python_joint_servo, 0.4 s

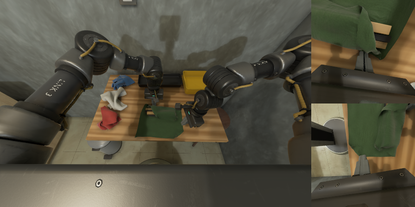R joints 95 31 -106 138 -66 -11 95, 357 -147 91, 0 21 -98, 99 15 4, 0. L joints 94 -6 -123 75 -59 17 -11, 527 10 19, -7 0 -100, 6 100 -1, 2. Torso joints 718. Base. Head 0 55. Camera 123 0 603, 57 0 -82, 0 -100 0
right.servo_j([1.656, 0.536, -1.856, 2.416, -1.146, -0.191, 1.664])
right.gripper.move(0.000)
left.servo_j([1.649, -0.100, -2.153, 1.309, -1.022, 0.292, -0.184])
left.gripper.move(0.002)
torso.move(0.718)
base.move(0.000, 0.000, 0.000)
head.move(0.001, 0.961)

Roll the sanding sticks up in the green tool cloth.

right.servo_j([1.660, 0.537, -1.855, 2.418, -1.147, -0.186, 1.666])
left.servo_j([1.682, -0.018, -2.095, 1.389, -1.062, 0.314, 0.027])
left.gripper.move(0.000)
torso.move(0.716)
